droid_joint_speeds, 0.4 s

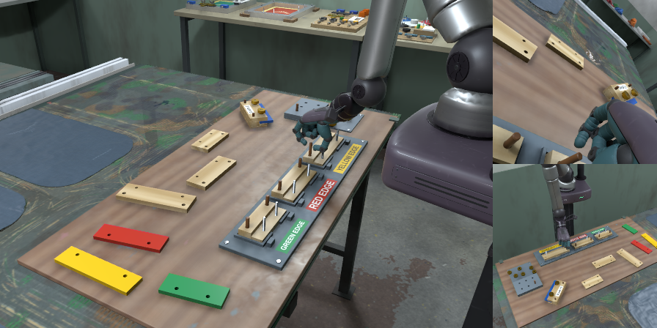R joints 33 53 8 129 -17 -43 -14, 440 -111 51, 11 -5 -99, 99 -1 11, 10, tips 17 29 107, 18 64 108, 7 44 68, -10 41 59, -21 40 53. Torso joints 778. Base. Camera -96 808 602, 55 -67 -50, -77 -64 1

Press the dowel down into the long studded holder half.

[0.00, -0.04, 0.01, 0.02, 0.01, 0.03, 0.01, 0.91, 0.000, 0.000, 0.000, 0.001, -0.003, 0.000, -0.001, -0.002, 0.011, 0.000, 0.000, 0.005, -0.001, 0.000, 0.004, 0.000, 0.000, 0.000, 0.000]
